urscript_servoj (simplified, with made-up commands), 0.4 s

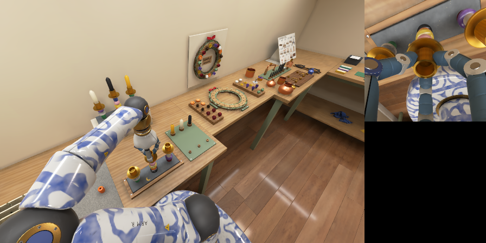R joints 102 -52 69 126 48 82 90, 365 6 160, 0 -1 -100, -79 -61 1, 21, tips 0 -19 145, 16 10 146, -15 9 146. Torso joints 434. Base. Camera 6 102 682, 58 -44 -69, -60 -80 0
servoj([1.7730, -0.9097, 1.2063, 2.2005, 0.8322, 1.4343, 1.5743])
rq_move(217)
set_thumb([0.000, -0.019, 0.145])
set_index([0.016, 0.010, 0.146])
set_middle([-0.015, 0.009, 0.146])
set_torso([0.434])
set_base([0.000, 0.000, 0.0000])

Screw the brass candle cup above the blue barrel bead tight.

servoj([1.8537, -1.0836, 1.1517, 2.2040, 0.9323, 1.5823, 2.1595])
rq_move(243)
set_thumb([0.000, -0.011, 0.142])
set_index([0.004, 0.003, 0.141])
set_middle([-0.005, 0.003, 0.141])
set_base([0.000, 0.000, -0.0002])
